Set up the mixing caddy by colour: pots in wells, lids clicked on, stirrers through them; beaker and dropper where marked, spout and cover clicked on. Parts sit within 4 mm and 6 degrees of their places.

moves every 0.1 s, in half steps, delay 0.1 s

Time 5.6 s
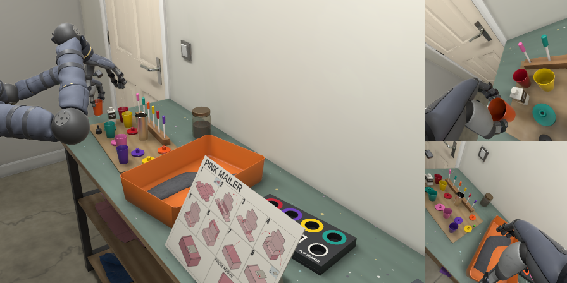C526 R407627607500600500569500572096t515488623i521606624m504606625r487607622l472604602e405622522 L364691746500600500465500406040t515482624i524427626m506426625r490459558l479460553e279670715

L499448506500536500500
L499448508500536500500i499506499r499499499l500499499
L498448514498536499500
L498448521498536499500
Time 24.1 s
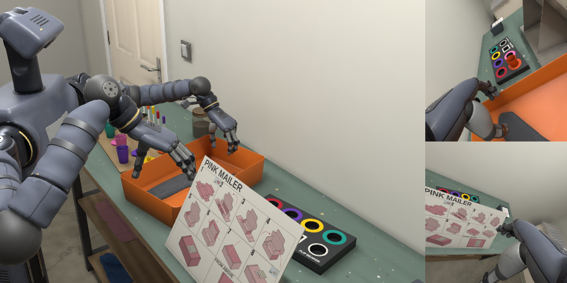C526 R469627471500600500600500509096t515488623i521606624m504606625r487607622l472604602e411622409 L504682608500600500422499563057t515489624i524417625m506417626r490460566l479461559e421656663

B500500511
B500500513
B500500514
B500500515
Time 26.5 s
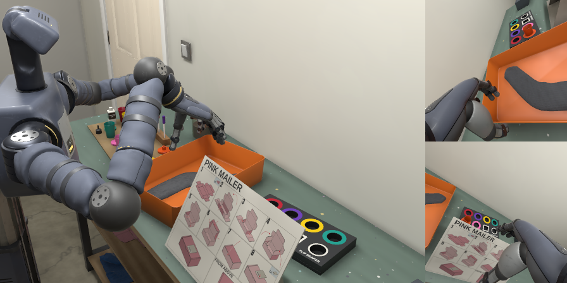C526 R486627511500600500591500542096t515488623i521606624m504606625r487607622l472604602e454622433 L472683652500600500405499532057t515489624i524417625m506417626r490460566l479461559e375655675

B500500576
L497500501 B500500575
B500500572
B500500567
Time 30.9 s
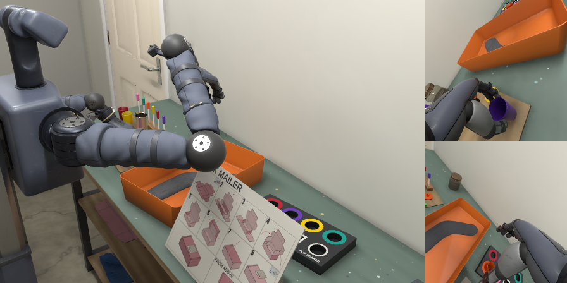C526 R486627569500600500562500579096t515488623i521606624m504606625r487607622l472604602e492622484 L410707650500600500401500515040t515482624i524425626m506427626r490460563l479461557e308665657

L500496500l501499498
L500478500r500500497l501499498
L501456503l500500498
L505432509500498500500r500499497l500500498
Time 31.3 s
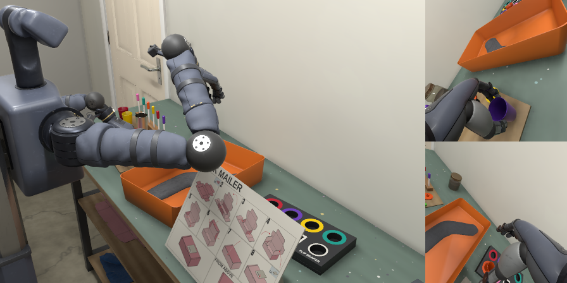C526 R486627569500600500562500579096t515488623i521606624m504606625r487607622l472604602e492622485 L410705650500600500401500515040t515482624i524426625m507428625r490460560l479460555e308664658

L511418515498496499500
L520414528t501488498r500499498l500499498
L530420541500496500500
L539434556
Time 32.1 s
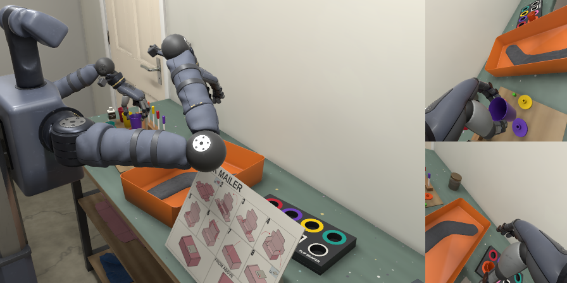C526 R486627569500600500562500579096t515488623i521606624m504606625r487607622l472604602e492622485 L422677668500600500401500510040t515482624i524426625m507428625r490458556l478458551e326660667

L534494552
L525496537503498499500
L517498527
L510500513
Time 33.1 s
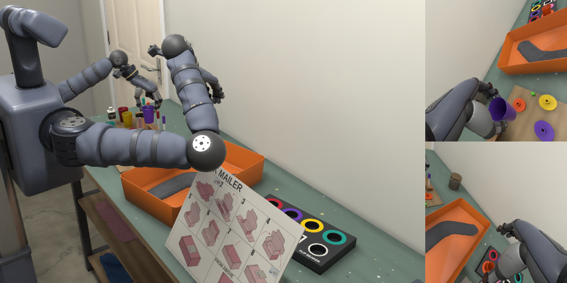C526 R486627569500600500562500579096t515488623i521606624m504606625r487607622l472604602e492622485 L431674681500600500400500508040t515482624i524426625m507428625r490457556l478458551e338660669

B500500493
B500500490
B500500488
B500500487
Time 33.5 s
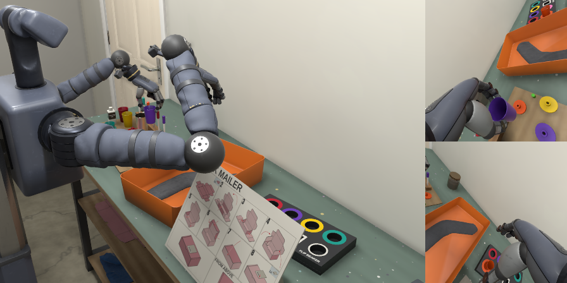C526 R487627567500600500563500577096t515488623i521606624m504606625r487607622l472604602e491622482 L434674680500600500401500510040t515482624i524426625m507428625r490457556l478458551e341660670

B500500486
B500500484
B500500483
B500500483
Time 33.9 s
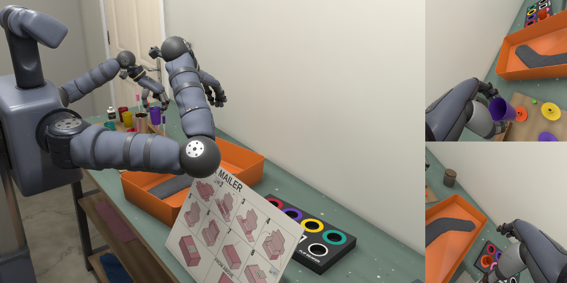C526 R488627562500600500566500575096t515488623i521606624m504606625r487607622l472604602e489622477 L440674677500600500401500514040t515482624i524426625m507428625r490457556l478458551e346660671

B500500484
B500500484
B500500485
B500500486
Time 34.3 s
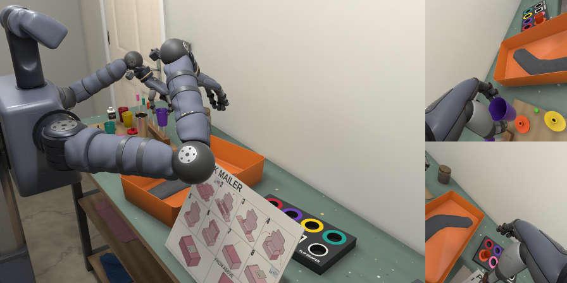C526 R489627555500600500570500571096t515488623i521606624m504606625r487607622l472604602e485622471 L447674673500600500402500519040t515482624i524426625m507428625r490457556l478458551e353660672

B500500488
B500500490
B500500493
B500500496
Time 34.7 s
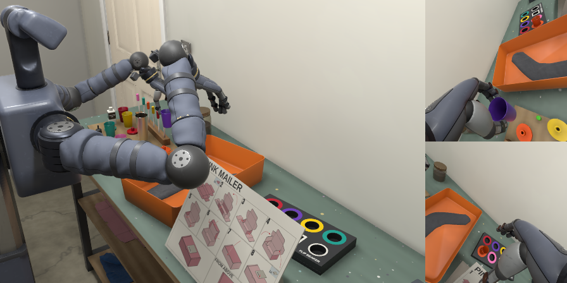C526 R489627550500600500573500569096t515488623i521606624m504606625r487607622l472604602e483622466 L452674670500600500403500523040t515482624i524426625m507428625r490457556l478458551e358660672

hold
B500500499
hold
B500500499
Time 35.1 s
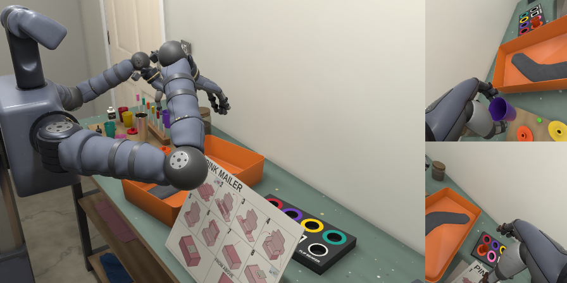C526 R489627549500600500573500568096t515488623i521606624m504606625r487607622l472604602e482622465 L453674669500600500403500524040t515482624i524426625m507428625r490457556l478458551e359660672

B500500498
B500500497
B500500497
B500500496
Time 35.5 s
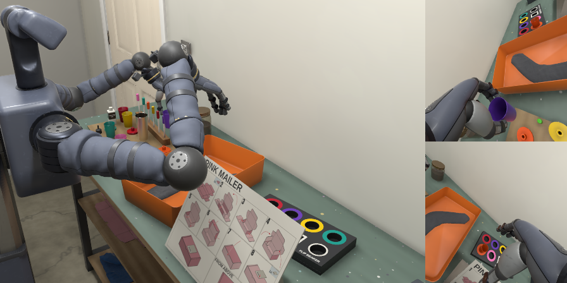C526 R489627549500600500574500568096t515488623i521606624m504606625r487607622l472604602e482622465 L453674669500600500403500524040t515482624i524426625m507428625r490457556l478458551e360660672

B500500495
Lt502488498 B500500495
B500500495
B500500494
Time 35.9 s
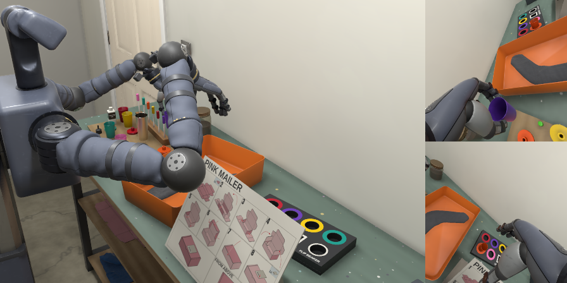C526 R489627547500600500575500567096t515488623i521606624m504606625r487607622l472604602e481622463 L455674668500600500403500526040t515482624i524426625m507428625r490457556l478458551e361660672

B500500494
B500500494
B500500493
B500500492
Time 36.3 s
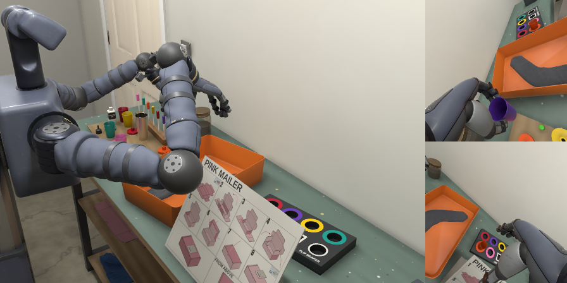C526 R490627545500600500576500565096t515488623i521606624m504606625r487607622l472604602e479622461 L457674666500600500404500527040t516482624i524426625m507428625r490457556l478458551e364660672

B500500492
B500500492
B500500492
B500500492
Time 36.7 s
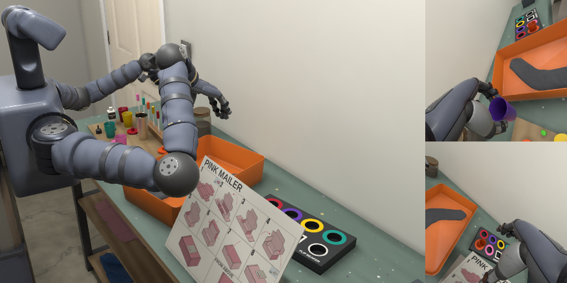C526 R490627542500600500577500563096t515488623i521606624m504606625r487607622l472604602e477622458 L460674664500600500404500530040t516482624i524426625m507428625r490457556l478458551e367660672

B500500491
B500500491
B500500491
B500500491
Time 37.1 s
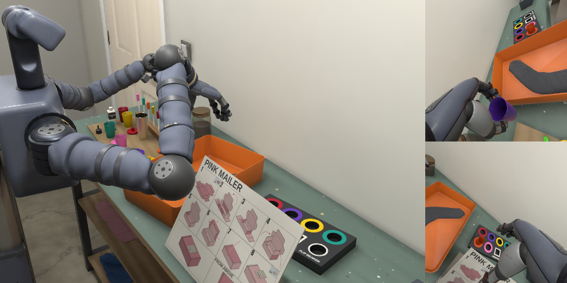C526 R490627539500600500579500561096t515488623i521606624m504606625r487607622l472604602e475622455 L464674661500600500405500532040t516482624i524426625m507428625r490457556l478458551e370660672

Lt500488498i499507499m499506499 B500500491
B500500491
B500500491
B500500491
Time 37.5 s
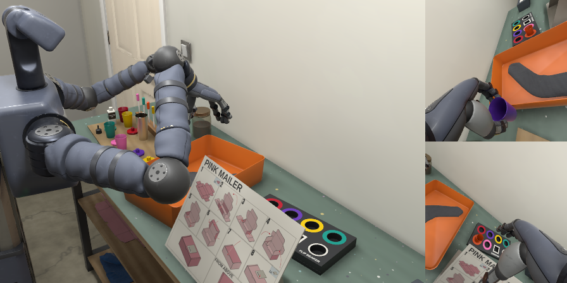C526 R490627535500600500581500559096t515488623i521606624m504606625r487607622l472604602e473622452 L467674658500600500406500535040t516482624i524426625m506428626r490457556l478458551e374660672

B500500492
B500500492
B500500492
B500500492
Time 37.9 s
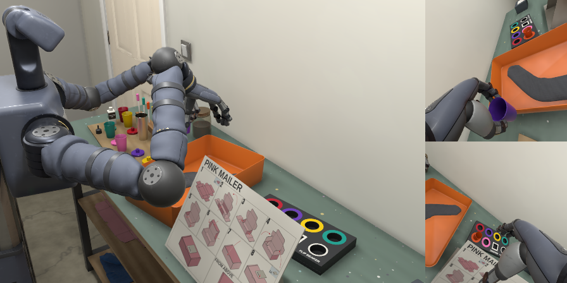C526 R489627532500600500582500557096t515488623i521606624m504606625r487607622l472604602e470622450 L470674656500600500407500537040t515482624i524426625m506428626r490457556l478458551e377660671

B500500493
B500500493
B500500493
B500500493
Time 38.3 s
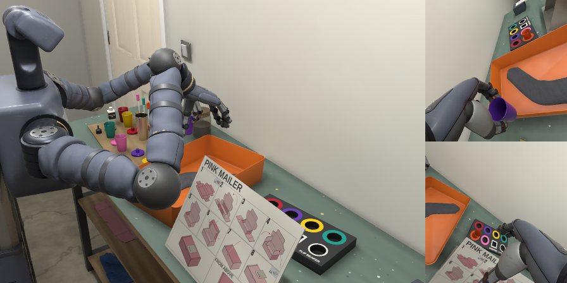C526 R489627529500600500583500555096t515488623i521606624m504606625r487607622l472604602e468622447 L472674653500600500408500539040t515482624i524426625m506428626r490457556l478458551e380660671

Lt499488498 B500500494
B500500494
B500500495
B500500496
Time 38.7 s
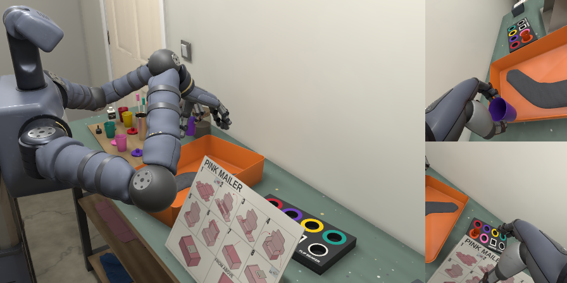C526 R489627527500600500584500554096t515488623i521606624m504606625r487607622l472604602e467622445 L475674651500600500409500541040t514482624i524427625m506428626r490457556l478458551e383660671

B500500496
B500500496
B500500497
B500500498
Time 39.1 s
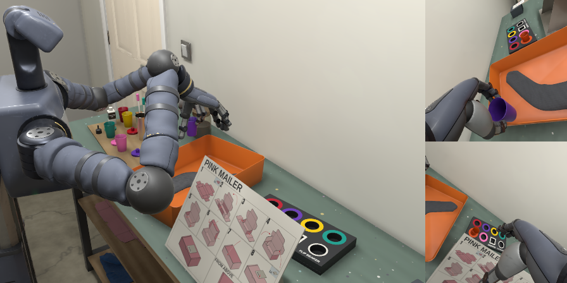C526 R489627525500600500585500552096t515488623i521606624m504606625r487607622l472604602e465622444 L476674650500600500409500542040t514482624i524427625m506428626r490457556l478458551e385660671

hold
B500500499
hold
B500500499
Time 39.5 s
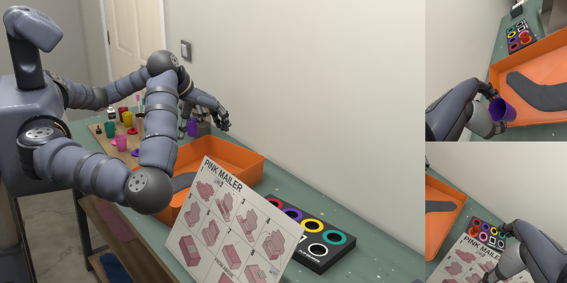C526 R489627524500600500585500552096t515488623i521606624m504606625r487607622l472604602e465622443 L477674649500600500410500543040t514482624i524427625m506428626r490457556l478458551e385660670

Lt502488498 B500500497
B500500494
B500500491
B500500489
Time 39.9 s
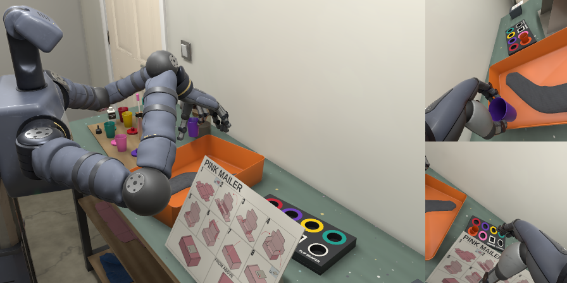C526 R489627523500600500586500551096t515488623i521606624m504606625r487607622l472604602e464622443 L478674648500600500410500544040t515482624i524427625m506428626r490457556l478458551e386660670

B500500488
B500500486
B500500485
B500500483
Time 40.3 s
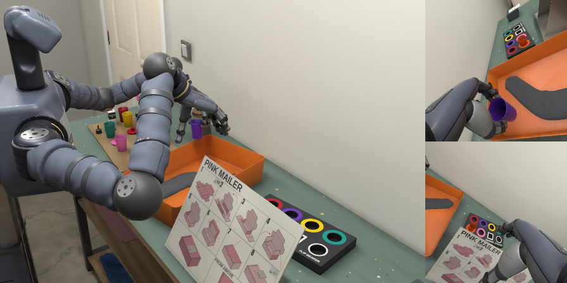C526 R488627518500600500588500548096t515488623i521606624m504606625r487607622l472604602e460622439 L482674643500600500412500547040t515482624i524427625m506428626r490457556l478458551e391660669

B500500483
B500500483
B500500484
B500500485
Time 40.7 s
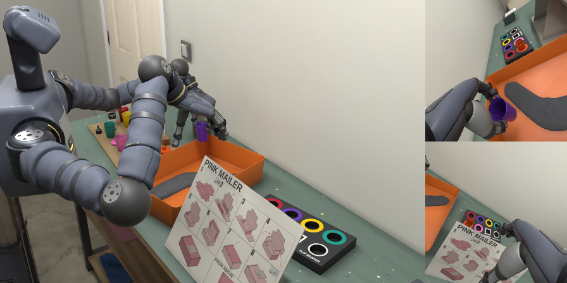C526 R487627512500600500590500543096t515488623i521606624m504606625r487607622l472604602e455622434 L487674637500600500414500552040t515482624i524427625m506428626r490457556l478458551e398660668

B500500486
B500500487
B500500489
B500500492
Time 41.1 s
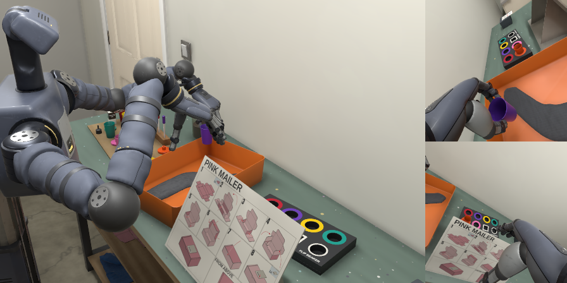C526 R485627507500600500592500539096t515488623i521606624m504606625r487607622l472604602e450622430 L491674632500600500417500555040t515482624i524427625m506428626r490457556l478458551e403660666

B500500494
hold
B500500497
B500500489
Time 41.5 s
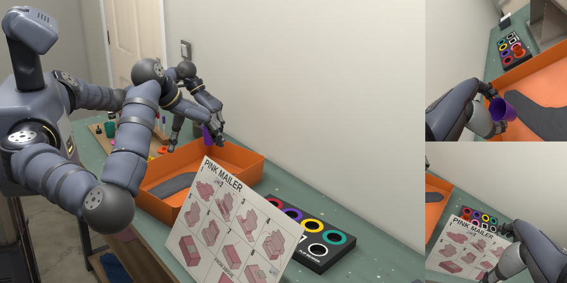C526 R485627505500600500593500538096t515488623i521606624m504606625r487607622l472604602e448622429 L493674630500600500417500556040t515482624i524427625m506428626r490457556l478458551e406660665

B500500474
R500500496 L500498496 B500500458
L501498494 B500500446
R499500493 L501498494 B500500437
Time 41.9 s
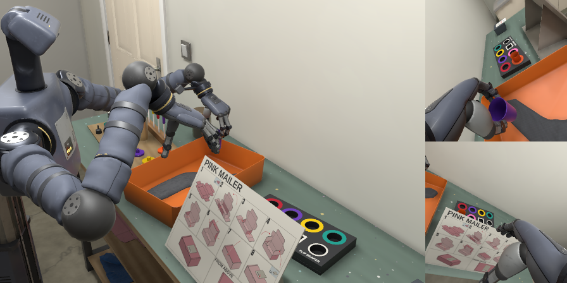C526 R481627494500600500596500529096t515488623i521606624m504606625r487607622l472604602e440622423 L500674618500600500423500564040t515482624i524427625m506428626r490457556l478458551e415660662

B500500431
L501500498 B500500428
L500500500 B500500430
B500500435
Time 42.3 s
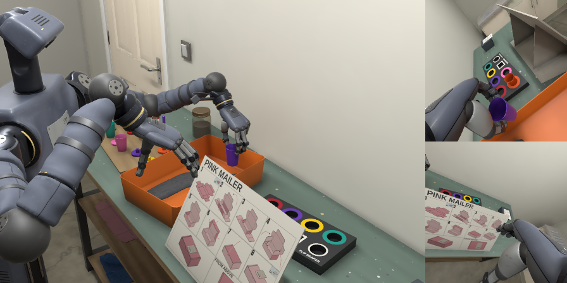C526 R469627470500600500600500508096t515488623i521606624m504606625r487607622l472604602e414622410 L514675587500600500438500579040t515482624i524427625m506428626r490457556l478458551e439660649

B500500443
B500500454
B500500468
L500500504 B500500483
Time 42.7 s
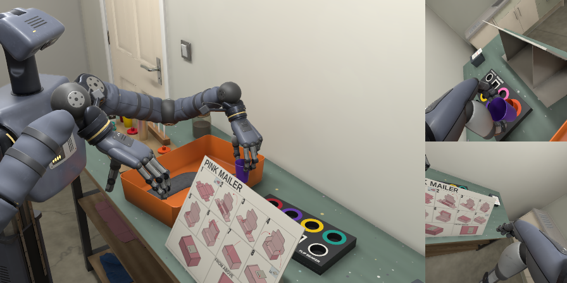C526 R456627454500600500600500492096t515488623i521606624m504606625r487607622l472604602e391622403 L519674562500600500452500587040t515482624i524427625m506428626r490457556l478458551e457660634

R502500505 L499500506
L499500506
hold
hold
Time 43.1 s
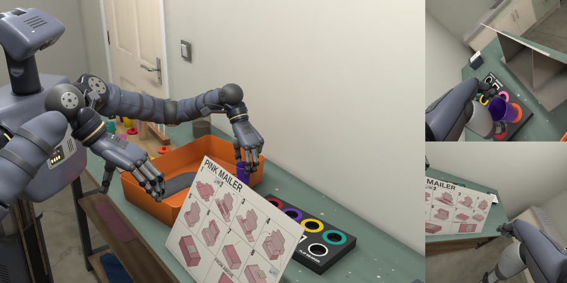C526 R455627453500600500600500490096t515488623i521606624m504606625r487607622l472604602e387622402 L520674560500600500453500588040t515482624i524427625m506428626r490457556l478458551e459660632

hold
hold
hold
B501500501
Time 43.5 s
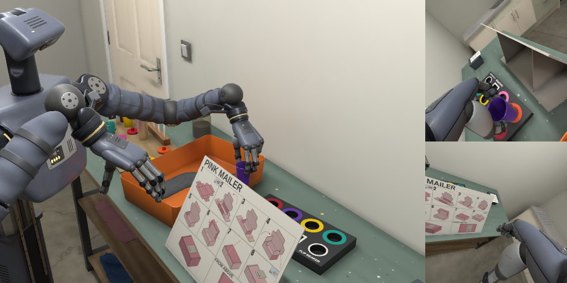C526 R455627453500600500600500491096t515488623i521606624m504606625r487607622l472604602e387622402 L520674560500600500453500588040t515482624i524427625m506428626r490457556l478458551e459660632

B502500503
B503500504
B503500505
B503500505
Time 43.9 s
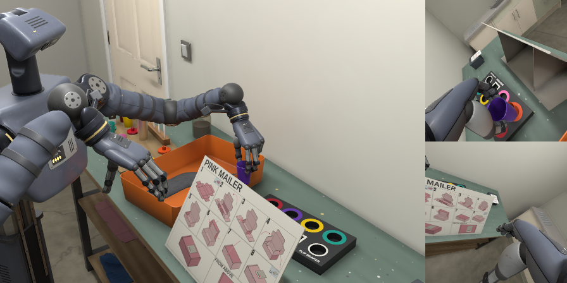C526 R456627453500600500600500491096t515488623i521606624m504606625r487607622l472604602e389622402 L520674561500600500452500588040t515482624i524427625m506428626r490457556l478458551e459660632

B504500506
B505500507
B505500507
B505500507
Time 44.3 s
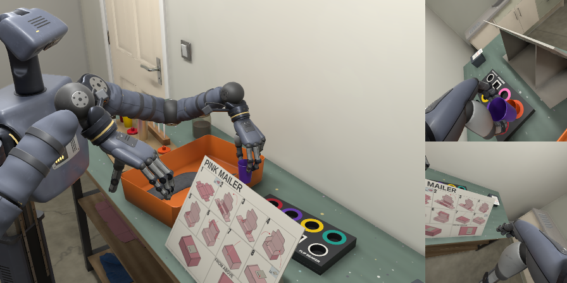C526 R460627455500600500600500493096t515488623i521606624m504606625r487607622l472604602e393622402 L521674564500600500451500587040t515482624i524427625m506428626r490457556l478458551e459660634

B505500507
B505500508
B505500508
B505500507
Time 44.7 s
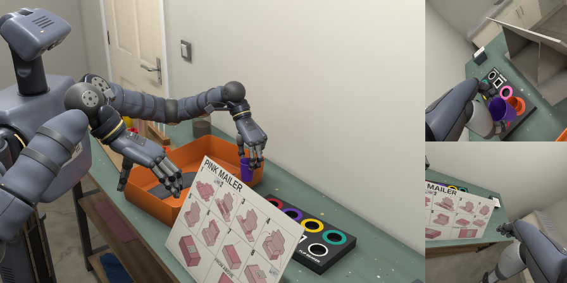C526 R464627456500600500600500495096t515488623i521606624m504606625r487607622l472604602e398622402 L523674566500600500449500586040t515482624i524427625m506428626r490457556l478458551e459660635

B505500506
B504500506
B504500506
B503500505
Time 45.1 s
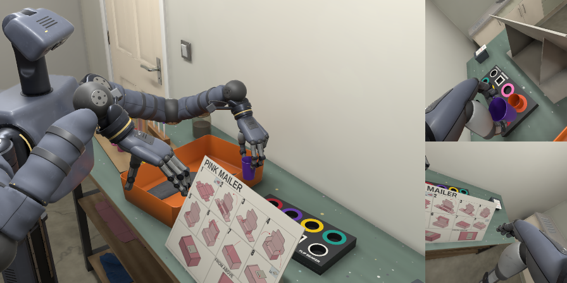C526 R467627457500600500600500497096t515488623i521606624m504606625r487607622l472604602e403622402 L525675569500600500447500585040t515482624i524427625m506428626r490457556l478458551e459660636

B503500504
B502500503
hold
hold
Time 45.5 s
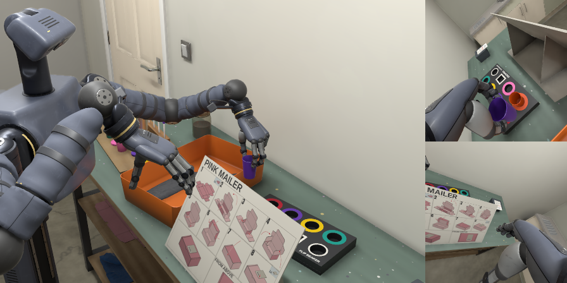C526 R469627458500600500600500499096t515488623i521606624m504606625r487607622l472604602e405622402 L525674570500600500446500584040t515482624i524427625m506428626r490457556l478458551e459660637

hold
L519500491500496500500
L544502479500492500500
L565506465500488500500
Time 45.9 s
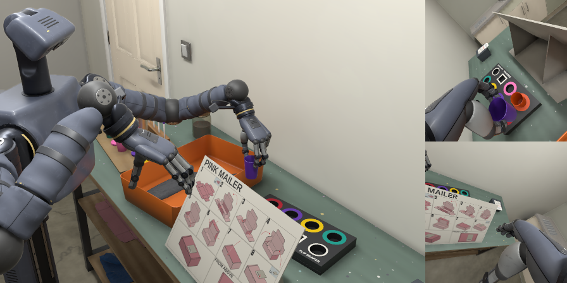C526 R469627458500600500600500499096t515488623i521606624m504606625r487607622l472604602e406622402 L528674569500600500444500583040t515482624i524427625m506428626r490457556l478458551e460660636

L579512458500482500500
L584524456501480498500
L583534459501478498500
L572550463501478498500t500488498m501506498
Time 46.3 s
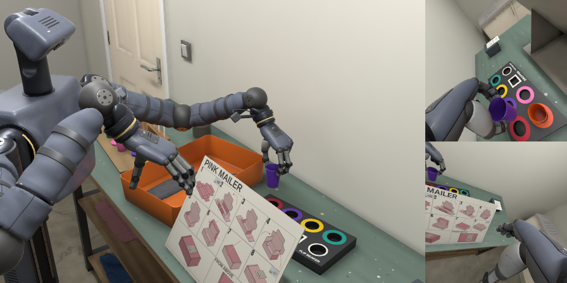C526 R469627458500600500600500498096t515488623i521606624m504606625r487607622l472604602e406622402 L545679560499600500434499575040t515482624i524427625m506428626r490457556l478458551e469660622

L561564470499480497500
L541568481499482497500
L522564490501486498500
L509550495501490498500
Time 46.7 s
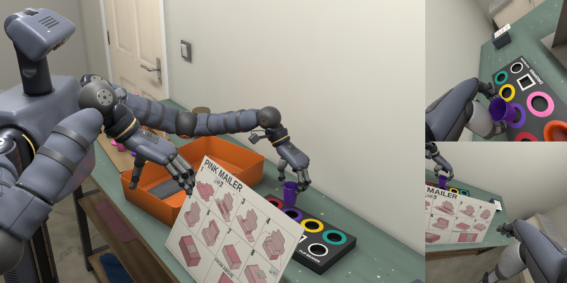C526 R469627458500600500600500499096t515488623i521606624m504606625r487607622l472604602e406622402 L556692555500600500424500565040t514482624i524427625m507428626r490457556l478458551e473662611

L503534499
L500516500
L500506500500498500500
hold
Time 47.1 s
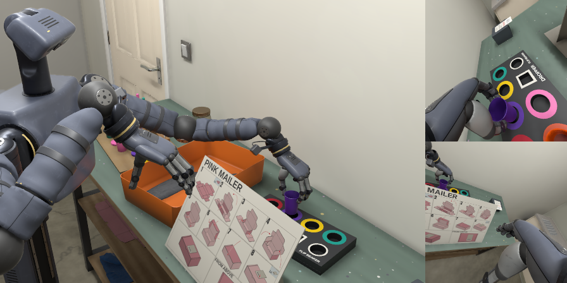C526 R469627458500600500600500499096t515488623i521606624m504606625r487607622l472604602e406622402 L557698554500600500422500563040t514482624i524427625m507428626r490457556l478458551e472665609

hold
hold
Lt502488499e497512488
Le492526473
Le490532463
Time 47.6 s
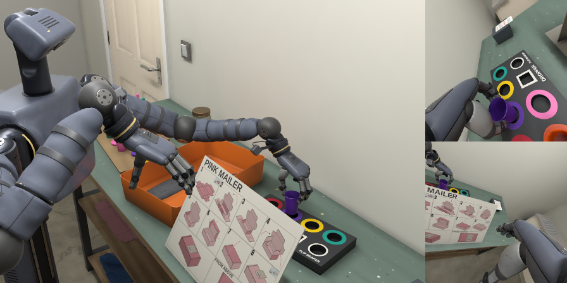C526 R469627458500600500600500499096t515488623i521606624m504606625r487607622l472604602e406622402 L557698554500600500422500562040t514482624i524427625m507428626r490457556l478458551e472666608

Le489530459
Le490526457
Le491524455
Le492522453
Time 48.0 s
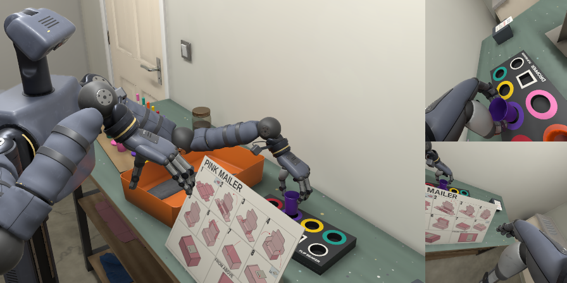C526 R469627458500600500600500499096t515488623i521606624m504606625r487607622l472604602e406622402 L557698554500600500422500562040t515483625i524427625m507428626r490457556l478458551e470672600

Le493514465
hold
hold
hold
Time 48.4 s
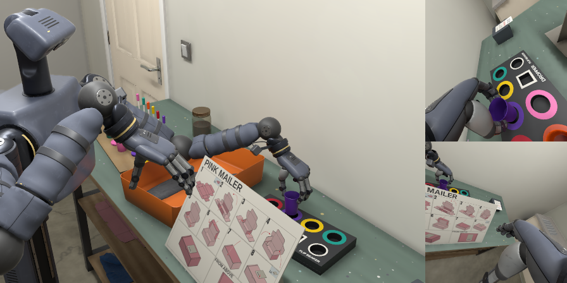C526 R469627458500600500600500499096t515488623i521606624m504606625r487607622l472604602e406622402 L557698554500600500422500562040t515483625i524427625m507428626r490457556l478458551e469676593

L501504503
L503510503499500502500
L503516503
L502518501
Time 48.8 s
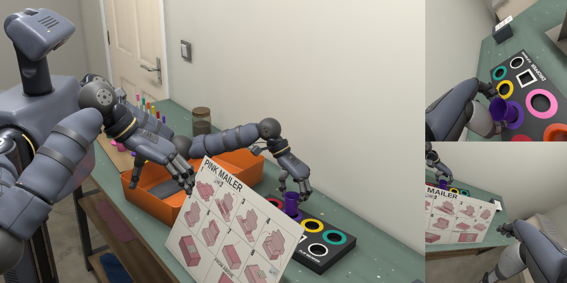C526 R469627458500600500600500499096t515488623i521606624m504606625r487607622l472604602e406622402 L557699555499600500422499562040t515483625i524427625m507428626r490457556l478458551e469675593

L500522500
L498524499
L498520499
L500514500
